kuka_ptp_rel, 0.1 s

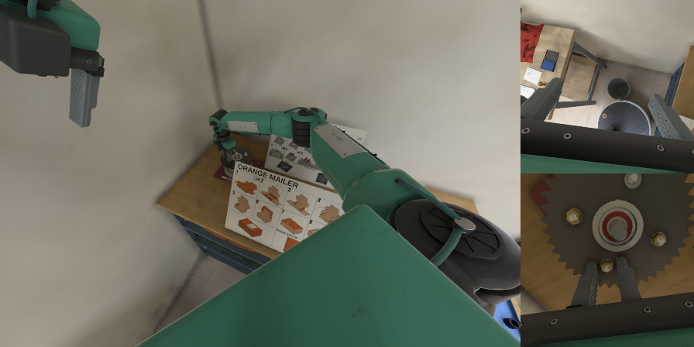R joints 78 23 -95 56 -94 76 106, 755 -213 111, 0 0 -100, -96 -29 0, 24. L joints 151 15 -105 106 133 -115 -66, 379 100 619, 10 59 -80, 64 -66 -40, 110. Torso joints 807. Base. Head -30 49. Camera 124 -40 715, 57 -33 -75, -50 -87 0

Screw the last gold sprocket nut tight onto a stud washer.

R: PTP_REL {A1 0.29, A2 0.24, A3 0.05, A4 0.46, A5 0.06, A6 0.28, A7 0.19}
